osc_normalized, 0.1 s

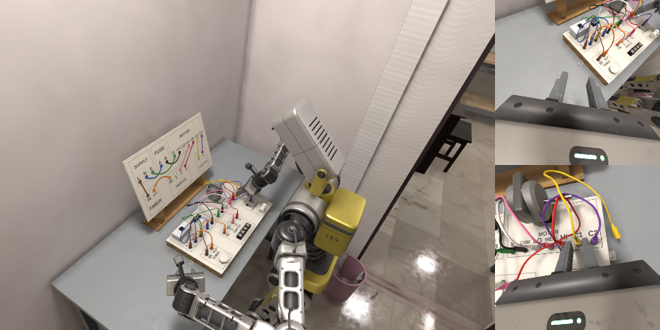R 405 -142 913, 62 5 -79, 8 -100 0, 18. L 309 397 1018, 48 -58 -66, -77 -64 0, 36. Base. Camera -45 828 1960, 31 -71 -63, -86 -49 12

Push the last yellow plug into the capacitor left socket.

[-0.011, -0.006, 0.096, -0.015, 0.058, 0.016, 0.34, 0.000, 0.000, 0.000, 0.000, 0.000, 0.000, 0.34, 0.000, 0.000, 0.000]
